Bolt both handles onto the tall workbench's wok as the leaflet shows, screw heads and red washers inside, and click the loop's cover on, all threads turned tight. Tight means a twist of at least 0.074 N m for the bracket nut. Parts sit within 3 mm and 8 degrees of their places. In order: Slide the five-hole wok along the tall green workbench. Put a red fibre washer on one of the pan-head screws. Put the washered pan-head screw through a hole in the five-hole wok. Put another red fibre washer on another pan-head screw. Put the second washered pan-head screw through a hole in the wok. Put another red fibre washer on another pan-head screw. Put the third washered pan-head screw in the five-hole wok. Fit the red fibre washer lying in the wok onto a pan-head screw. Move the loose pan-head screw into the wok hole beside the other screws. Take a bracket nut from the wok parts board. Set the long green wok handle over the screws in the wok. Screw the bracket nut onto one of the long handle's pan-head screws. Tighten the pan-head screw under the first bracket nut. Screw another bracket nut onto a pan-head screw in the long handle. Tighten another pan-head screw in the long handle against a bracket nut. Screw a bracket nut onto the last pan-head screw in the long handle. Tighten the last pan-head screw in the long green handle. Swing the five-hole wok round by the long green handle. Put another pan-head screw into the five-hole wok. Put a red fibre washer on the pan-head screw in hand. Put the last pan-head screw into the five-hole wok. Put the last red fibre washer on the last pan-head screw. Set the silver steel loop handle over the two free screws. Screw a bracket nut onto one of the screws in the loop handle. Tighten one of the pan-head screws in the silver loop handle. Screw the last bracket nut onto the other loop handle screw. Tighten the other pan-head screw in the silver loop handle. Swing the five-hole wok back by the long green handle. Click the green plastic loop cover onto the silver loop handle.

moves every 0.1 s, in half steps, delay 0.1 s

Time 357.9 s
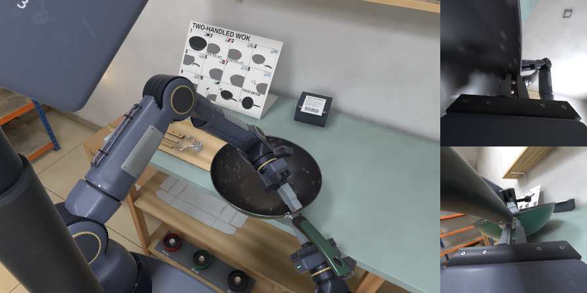C542 R545667369465472589590515540007e591642254 L547664371549535420515406468010e468590390

L499496494514516463500
L499494494530528430500
L497494494538536408500
L495494493538538406500e494534521
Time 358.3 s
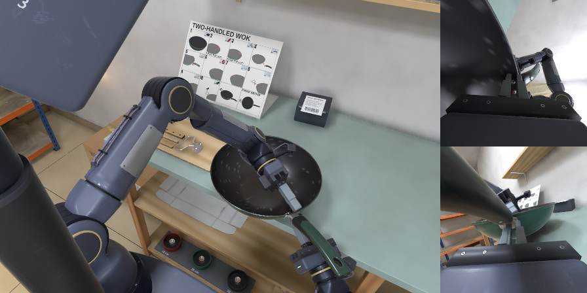C542 R545667369465472589590515540007e591642254 L547664371549531418482412456010e467592392

L495496493540540403500e496538521
L495496493540538405500e495536519
L493498493540538405500
L493500493538536406500
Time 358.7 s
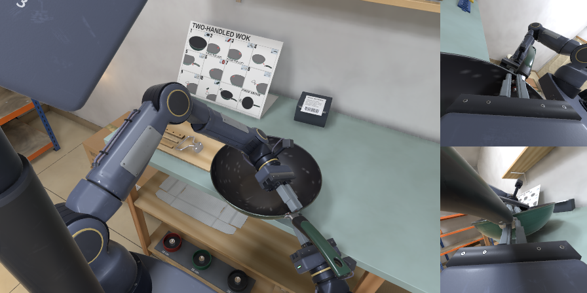C542 R545667369465472589590515540007e591642254 L546663370543523413423460451010e465599397

L493502495538538406500
L493502495537536412500
L497502496524522443500
hold
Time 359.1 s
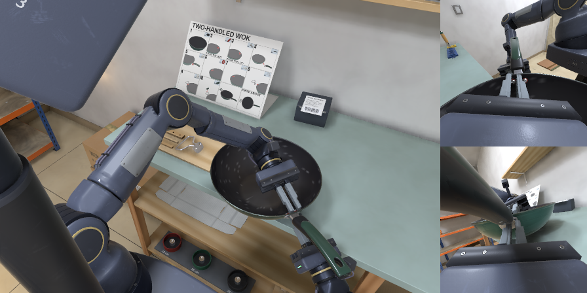C542 R545667369465472589590515540007e591642254 L545662369534522409408525471010e464605399

L500502498
hold
L500502498502500500510
L500502498502500500503
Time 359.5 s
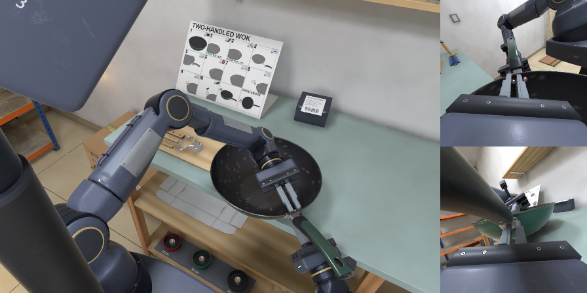C542 R545667369465472590590515540007e591642254 L545662369534522408408530473010e464606400

L500502498499496506500
L502500500486484537500
L504498501472470572500
L504500501463464590500
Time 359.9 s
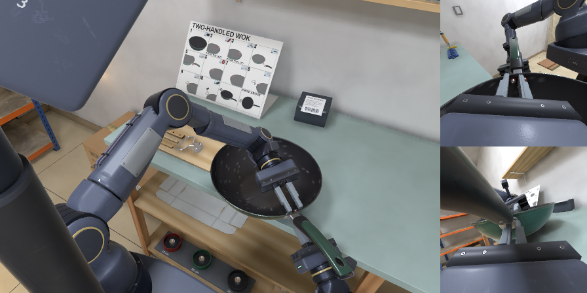C542 R545667369465472589590515540007e591642254 L545662370536522409407513466014e464605400

L503502504462462594500
L503502504460462595500
L502502502462462594500
L500504502462462592500
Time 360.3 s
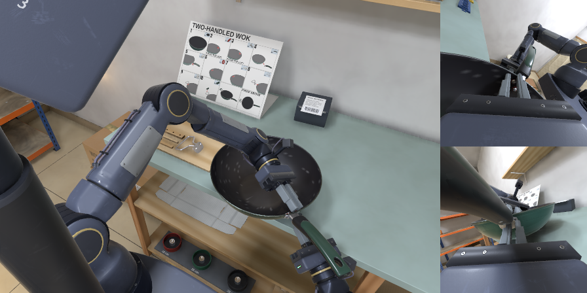C542 R545666369465472589590515540007e591642254 L547663370545524414433445450013e465599397

L500504502462462594497
L498506502462462594500
L498502502465466588500
L498502500478478557500
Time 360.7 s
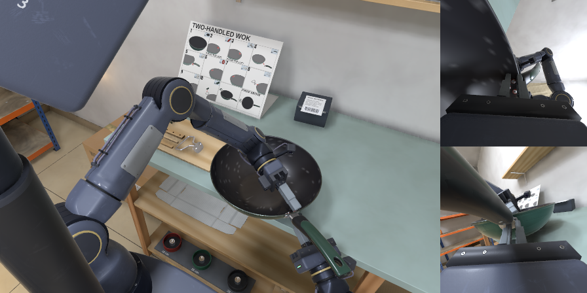C542 R545666369465472589590515540007e591642254 L547664371549532419497408461011e467592392

hold
L498498500498498502500
hold
hold
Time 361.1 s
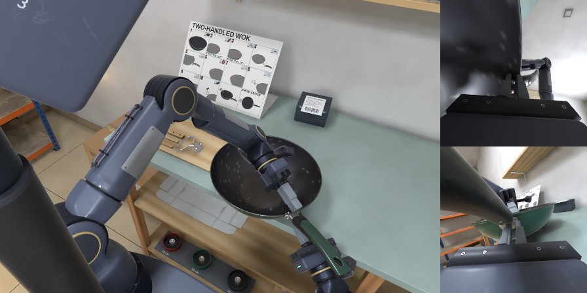C542 R545666369465472589590515540007e591642254 L547664371549535420516406469011e469590390

hold
L497500496
hold
hold
L497498496
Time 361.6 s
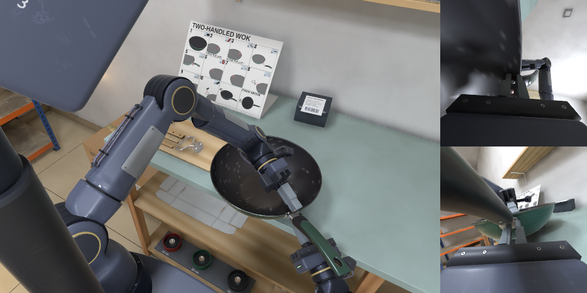C542 R545667369465472589590515540007e591642254 L547664371549535420515406469011e469590390

hold
L499500496500500500495
L499500496
hold
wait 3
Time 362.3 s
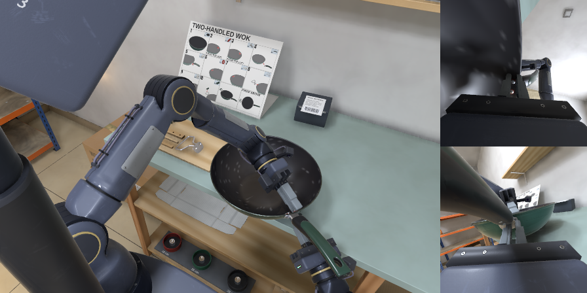C542 R545667369465472589590515540007e591642254 L547664371549535420515406469010e469590390

L497498496503502493500
L497496494516514463500
L497494494530528430500
L497494494537536410500
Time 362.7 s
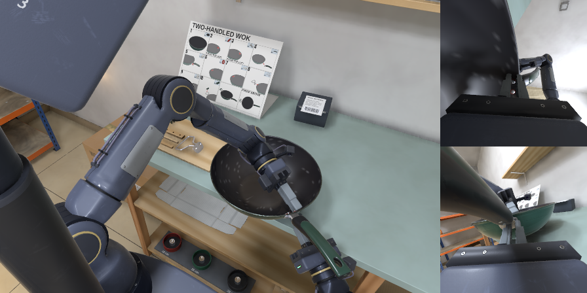C542 R545667369465472589590515540007e591642254 L547664371549533419498408461010e468590391

L497494492538540406500
L495496493538538408500
L495496493540538403500
L493498493538538406500
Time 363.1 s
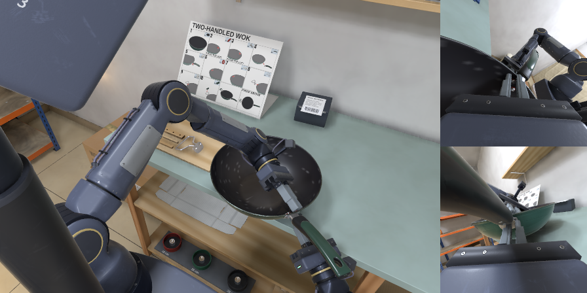C542 R545667369465472589590515540007e591642254 L547663370545525414435444449010e465597396

L493498493540538403500
L493500493540538403500
L495502495535534412500
L495502497523522445500
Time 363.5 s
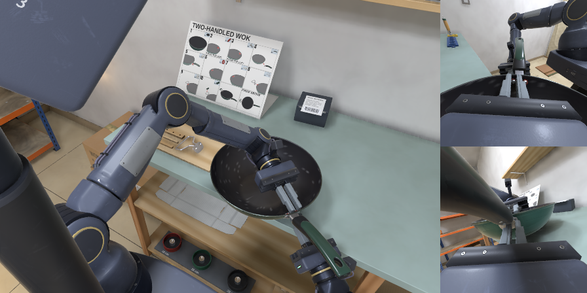C542 R545667369465472589590515540007e591642254 L545662369537522409407513465010e464604399

L497502496510508478500
L499502496503502495500
hold
hold
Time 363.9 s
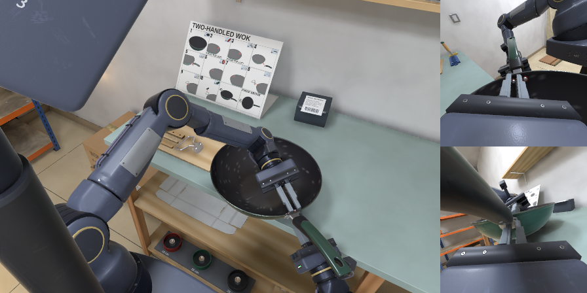C542 R545667369465472590590515540007e591642254 L545663369534522408409531474010e464606400

L500500498500498500510
L500500498500498500503
L500500498499496506500
L500500500486486537500
L502498502470472572500
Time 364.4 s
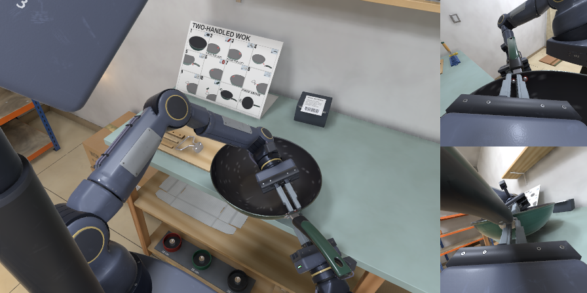C542 R545667369465472590590515540007e591642254 L545663369534522409408530473010e464606400

L505498503462464592500
L503500504462462594500
L502502502464462592500
L502502502462462592500
